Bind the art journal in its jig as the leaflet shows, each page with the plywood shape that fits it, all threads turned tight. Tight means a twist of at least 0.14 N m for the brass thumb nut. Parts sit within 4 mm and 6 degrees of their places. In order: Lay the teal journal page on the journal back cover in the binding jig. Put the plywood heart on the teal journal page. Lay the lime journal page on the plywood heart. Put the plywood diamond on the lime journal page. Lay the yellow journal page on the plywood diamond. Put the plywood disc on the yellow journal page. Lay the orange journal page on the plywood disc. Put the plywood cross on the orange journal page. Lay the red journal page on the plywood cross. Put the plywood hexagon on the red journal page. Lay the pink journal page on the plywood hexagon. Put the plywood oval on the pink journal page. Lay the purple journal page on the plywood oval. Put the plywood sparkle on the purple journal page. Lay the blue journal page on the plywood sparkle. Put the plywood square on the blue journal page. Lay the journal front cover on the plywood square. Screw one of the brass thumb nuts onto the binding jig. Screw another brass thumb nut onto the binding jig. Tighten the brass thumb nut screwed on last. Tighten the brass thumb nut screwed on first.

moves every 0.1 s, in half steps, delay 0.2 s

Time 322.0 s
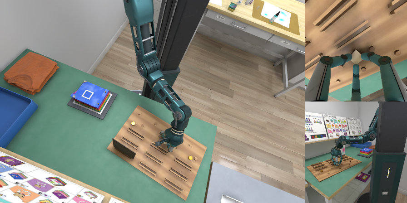C563 R551711294500600500507500600028t500479651i521512652m481511651e514646365

R473464515500516500500
R451466525500526500500
R429468535500534500500
R416470542500538500500
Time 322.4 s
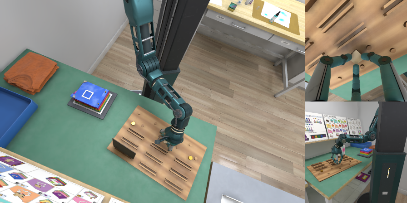C563 R547705296500600500515500599028t500479651i521512652m481511651e511647369

R405472546500540500500
R399474551500538500500
R398476553502538501500
R398478553501538502500
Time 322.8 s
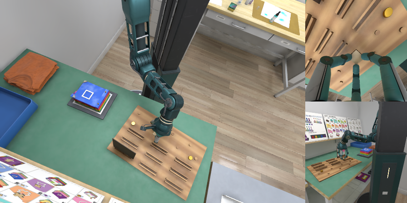C563 R530699305501600499541500591028t500479651i521512652m481511651e502651380

R398478553501538502500
R396478552499536502500
R396476552499536502500
R396478552501538502500
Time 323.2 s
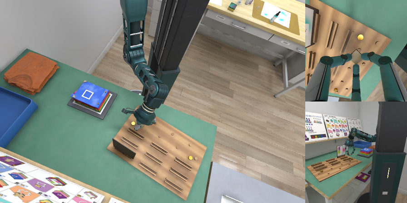C563 R509694316501600499564500577028t500479651i521512652m481511651e495653391

R398480553501538502500
R398480553501536502500
R398480555501538502500
R396482552501540502500
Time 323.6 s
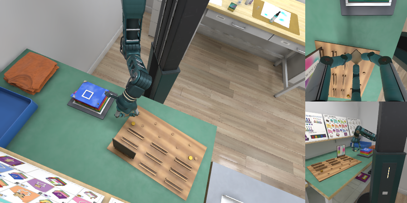C563 R488689327500600498582501558028t500479651i521512652m481511651e493653401

R396486552501540502500
R395490552501540502500
R398500549501540504500
R399510545501540502500
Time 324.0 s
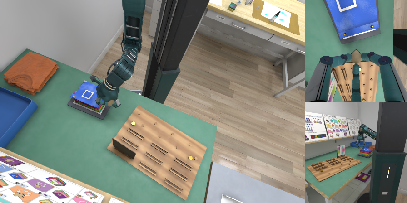C563 R467686338500600499594500533028t500479651i521512652m481511651e497652405

R409524539502540501500
R419534534502538501500
R438536525501532502500
R457530516501522502500
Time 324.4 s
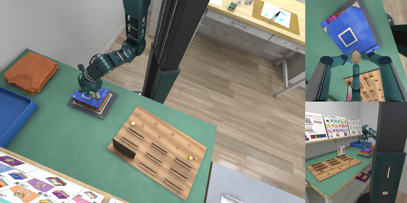C563 R447689347500600499600500505028t500479651i521512652m481511651e498653401

R476520510502514501500
R486510504
hold
R498502499501500502500
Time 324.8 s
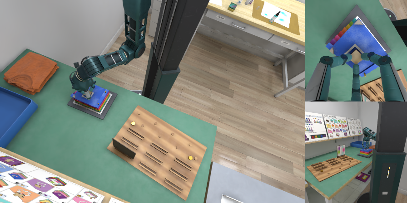C563 R439694351500600500599500490028t500479651i521512652m481511651e497653398

hold
hold
hold
R502506499
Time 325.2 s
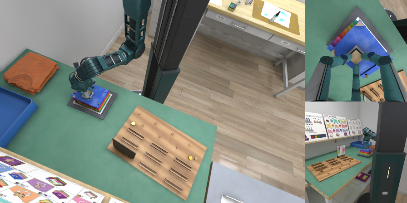C563 R439694351499600501599501490028t500479651i521512652m481511651e497653398

R502512499
R501512498
R500508500
R500506500
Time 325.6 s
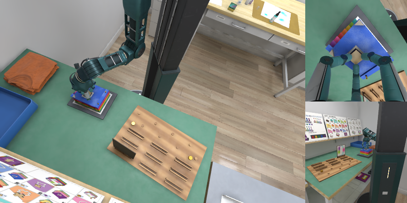C563 R439696351499600501599501490028t500479651i521512652m481511651e498653399

R500506500
R500504500
hold
Rt500499500i495497498m504498498
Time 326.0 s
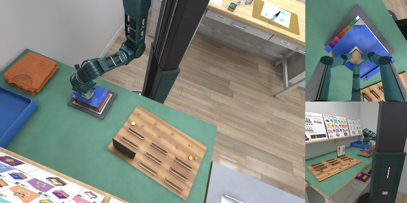C563 R439697351499600501599501490028t500479651i521512652m481511651e498653399

Rt500492501i503502500m495503500
Rt500487502i509505501m489506501
Rt500488502i511506502m488507502
Rt500494501
hold
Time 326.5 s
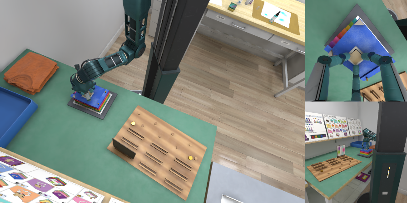C563 R439697351499600501599501490042t500469652i525514652m475514652e498653399

Ri501501500
hold
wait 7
R500482500t500506500i494497500m505497500
R503464497498498499500t500512500i490494500m510494500
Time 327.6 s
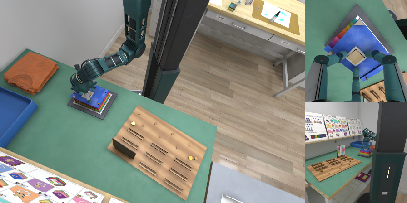C563 R439697351499600501599501490053t500465653i530517653m470518653e498653399

R513460485496490499500t500504499i498499499m503498499
R526466470494478498500t500505498i493496497m507496497
R540468451490470497500t500503500i497498500m502499500
R551466436489464497500m502499501
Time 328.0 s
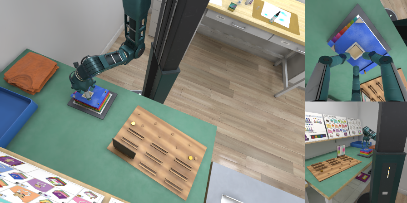C563 R442690347499600498600501497037t500474652i524514652m477513652e497653399

R559464424487462496500t500502501i498499501m502499501
R564464419487462496500t500501499i498499499
R567466416487462496500t500505498i493496497m507496497
R568466414487462494500t500501500i499499500m501500500
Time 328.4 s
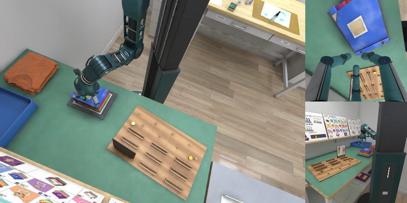C563 R453683333503599490597500523030t500477652i520512652m480512652e495653396

R568468414487462494500t500503500i497498499m503498499
R566468413487464494500t500498501i503502501m498501501
R568468412487464494500i502501501m498501501
R568470412487462494500
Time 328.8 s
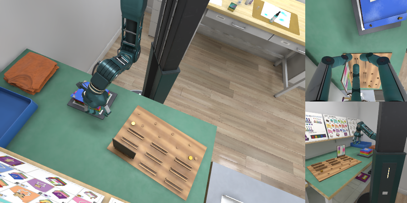C563 R468676315509598483588500548023t500480652i517510651m483510651e492653388

R568474412487462496500
R566476411487462496500
R565482415489462495500
R561490422489464495500
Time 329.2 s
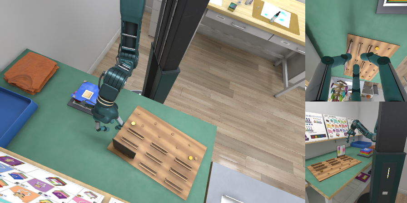C563 R482670296517596479572503570028t500478652i519511652m481511652e492651376

R546498443491470495500
R530504463492476498500
R514504481494486498500
R505502491496492499500
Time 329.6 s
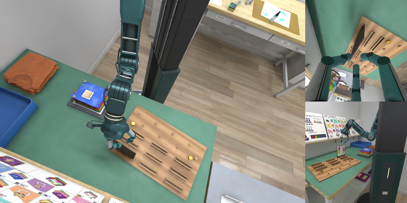C563 R492669283524594478554505584028t500478652i519511652m481511652e492649368

R501500496
hold
hold
hold
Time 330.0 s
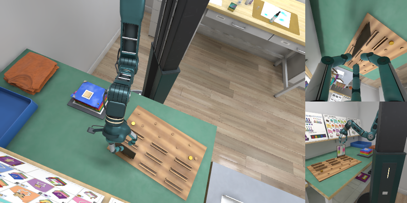C563 R493670282526594477551507586028t500478652i519511652m481511652e492649367

hold
R499514502
R499530502501500498500
R499542502
R500544500t500502500i498499500m502499500
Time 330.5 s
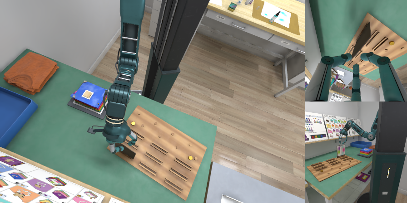C563 R493673282526594478551506586028t500478652i519511652m481511652e492649369

R500542500t500504500i496498500m504498500
R499532498t500504500
R499518498t500504500i496498500m504498500
Rt500504500i496498500m504498500
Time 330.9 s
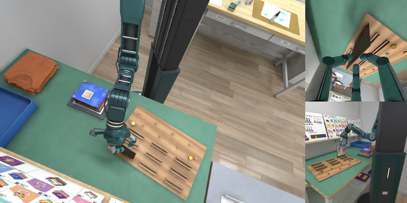C563 R493681282527594478551506586021t500481652i516509652m483510652e492650372

Rt500504500i496498500m504498500
Rt500504500i496498500m504498500
Rt500504500i496498500m504498500
Rt500504500i496498500m504498500
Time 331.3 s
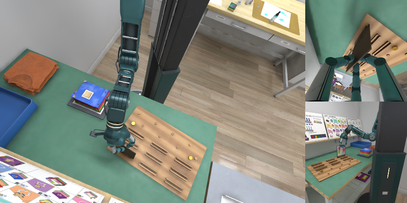C563 R493682282527594478551506586011t500486652i512507652m488507652e492650372

Rt500504500i496497500m504498500
Rt500499500i500500499m505497500
Ri500500499m505497499
Rt500503499i497498499m502499499
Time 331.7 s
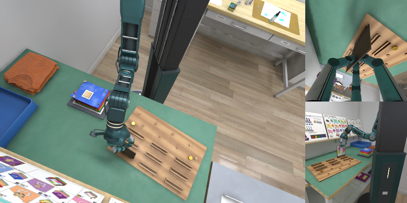C563 R493681282526594478551506586006t500488653i509505653m491505653e492650372

Rt500514494i485491492m513493491
R500498500t500523487i474485481m524486481
R500490500t500528481i469482473m531482472
R500482500i471483474
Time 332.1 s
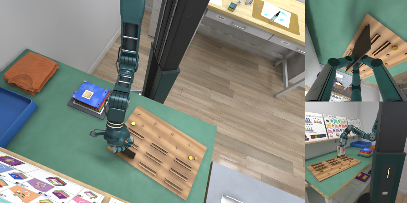C563 R493682282526594478551506586000t500489653i506503651m494504652e492650372

R499478502m529483474
R499478502t500527482
R500486500
hold
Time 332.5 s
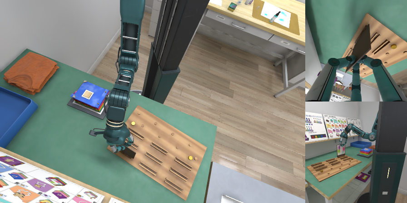C563 R493678282526594478551506586000t500490652i506503651m494503651e492650371

hold
R499484504501502498500
R496468507501504496500
R486464519502510486500
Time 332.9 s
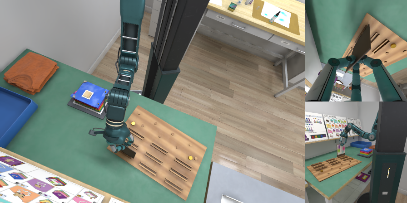C563 R493676282527594478552506585000t500490652i506503651m494503651e492650370

R474472532505518476500
R461478545506524473500i471483474m528482474
R453480551507524471500m528482475
R447486557507524469500m528482475
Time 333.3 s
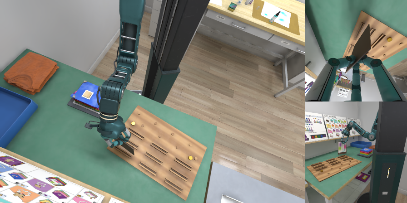C563 R489670288537590476561496579000t500490652i506503651m494503651e489650372

R446492563507524469500m528482475
R445496565507524469500m528482475
R445500565507524469500m528482475
R446502563507524469500i472483474m527482475
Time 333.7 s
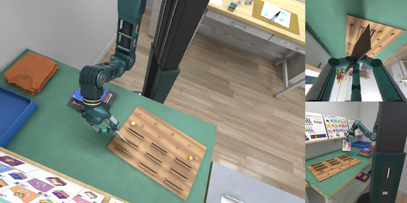C563 R478667300552581472571478567000t500490652i505503651m494503651e486651378

R446506563508524467500i472482474m527482475
R442508560508522467500i472482474m527482475
R440508559507522469500i472482474m527482475
R438508559507522469500i472482474m527482475
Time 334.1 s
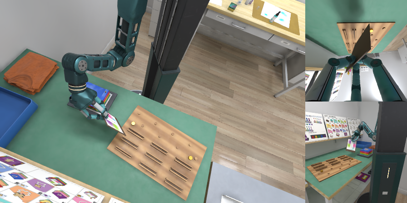C563 R467668313564569466574457553000t500490652i505503651m494503651e484652384

R438510559510522467500i472482474m527482475
R439512557508522467500i472482474m527482475
R440514553508520467500i472482474m527481475
R443518552508520467500i472482474m527481475
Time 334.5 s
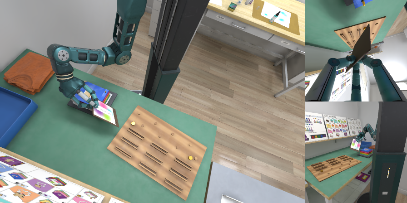C563 R454669325572554457569438538000t500490652i505503651m494503651e479651386

R442518547506518466500i472482474m527481475
R440520547506518466500i472482474m526481475
R439522550508518467500i472482474m526481475
R438524554510518466500i472482474m526481476
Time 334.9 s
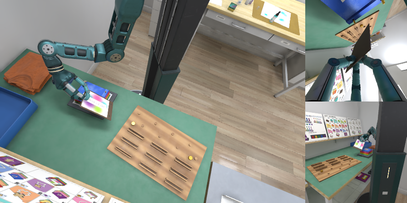C563 R443673335578537449556421527000t500490652i505503651m494503651e470649387

R440526559512516466500i472482474m526481476
R446526563514514467500t499528481i472482474m526481476
R454530563516514467500i472482474m526481476
R468538559518514468500i472482474m526481476
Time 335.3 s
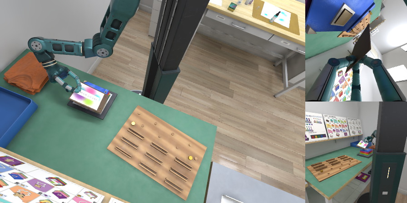C563 R430678347578522442536408515000t500490652i505503651m494503651e457645390

R484546554519514470500i472482474m526481476
R499544539520510477500i472482474m526481476
R507538525515508484500i472482474m526481476
R507526512511504491500t499528481i472482474m525481476
